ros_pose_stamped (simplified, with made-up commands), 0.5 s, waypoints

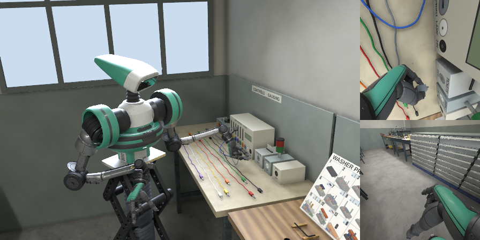R 277 -196 91, 60 0 -80, -1 -100 -1, 72, tips 15 -12 123, 15 106 124, 6 43 74, -10 40 66, -22 39 60. L 273 610 66, 97 -5 -23, 23 -8 97, 5, tips 12 -33 124, 17 -60 127, 7 -45 62, -11 -43 56, -22 -42 51. Base. Camera 1170 -859 850, -67 68 -30, 72 69 -5
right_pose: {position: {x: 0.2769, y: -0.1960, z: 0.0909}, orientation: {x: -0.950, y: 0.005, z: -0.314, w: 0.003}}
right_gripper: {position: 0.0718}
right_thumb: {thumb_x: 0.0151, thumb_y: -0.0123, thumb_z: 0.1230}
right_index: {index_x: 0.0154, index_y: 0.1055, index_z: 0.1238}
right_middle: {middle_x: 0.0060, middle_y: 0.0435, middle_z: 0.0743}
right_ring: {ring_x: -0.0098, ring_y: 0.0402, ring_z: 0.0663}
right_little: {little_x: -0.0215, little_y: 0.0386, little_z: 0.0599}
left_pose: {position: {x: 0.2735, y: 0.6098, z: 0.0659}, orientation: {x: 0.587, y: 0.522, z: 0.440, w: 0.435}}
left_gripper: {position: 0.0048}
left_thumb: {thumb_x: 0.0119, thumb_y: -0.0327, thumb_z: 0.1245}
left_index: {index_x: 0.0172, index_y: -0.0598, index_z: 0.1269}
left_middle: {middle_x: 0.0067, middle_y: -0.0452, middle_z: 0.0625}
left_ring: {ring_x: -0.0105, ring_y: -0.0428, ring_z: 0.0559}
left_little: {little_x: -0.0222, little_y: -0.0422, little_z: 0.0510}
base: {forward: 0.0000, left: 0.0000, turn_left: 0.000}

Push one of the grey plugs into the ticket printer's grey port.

right_pose: {position: {x: 0.2767, y: -0.1964, z: 0.0909}, orientation: {x: -0.950, y: 0.002, z: -0.312, w: 0.006}}
right_gripper: {position: 0.0709}
right_thumb: {thumb_x: 0.0149, thumb_y: -0.0120, thumb_z: 0.1231}
right_index: {index_x: 0.0156, index_y: 0.1056, index_z: 0.1242}
right_middle: {middle_x: 0.0060, middle_y: 0.0435, middle_z: 0.0742}
right_ring: {ring_x: -0.0098, ring_y: 0.0402, ring_z: 0.0662}
right_little: {little_x: -0.0213, little_y: 0.0386, little_z: 0.0599}
left_pose: {position: {x: 0.2715, y: 0.6005, z: 0.0674}, orientation: {x: 0.713, y: 0.452, z: 0.434, w: 0.315}}
left_gripper: {position: 0.0000}
left_thumb: {thumb_x: 0.0163, thumb_y: -0.0537, thumb_z: 0.1175}
left_index: {index_x: 0.0194, index_y: -0.0370, index_z: 0.1178}
left_middle: {middle_x: 0.0067, middle_y: -0.0444, middle_z: 0.0630}
left_ring: {ring_x: -0.0097, ring_y: -0.0422, ring_z: 0.0563}
left_little: {little_x: -0.0218, little_y: -0.0423, little_z: 0.0511}
base: {forward: 0.0001, left: 0.0001, turn_left: 0.000}
